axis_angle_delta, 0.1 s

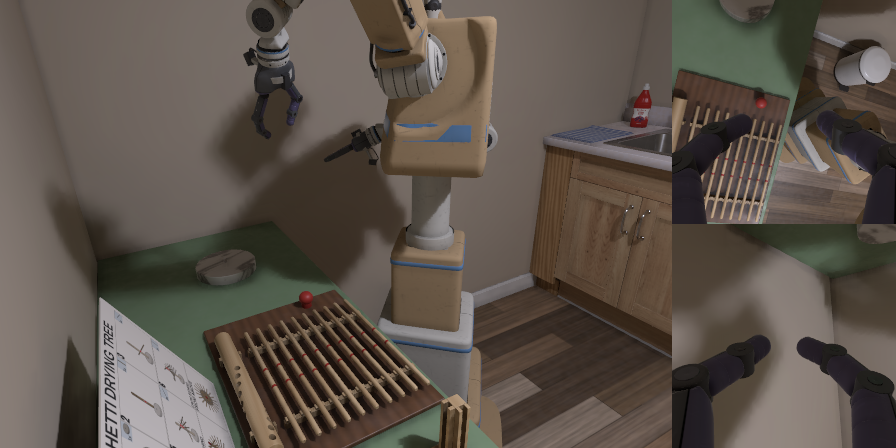R 358 -257 282, 89 12 -44, -8 99 11, 19, tips 0 -18 146, 0 17 146. L 303 231 483, 20 -37 -91, -46 -85 25, 48, tips 0 33 146, 0 -32 146. Base. Camera -101 1092 654, 29 -87 -39, -95 -30 -5

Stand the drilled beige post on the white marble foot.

right position: 0.0 0.0 0.0; gripper: 1.9; thumb: 0.0 0.0 0.0; index: 0.0 0.0 0.0
left position: 3.2 2.8 0.8; rotation: -0.49 0.14 0.86 18.1; gripper: 4.8; thumb: 0.0 0.0 0.0; index: 0.0 -0.1 0.0
base: 0.0 0.0 0.0
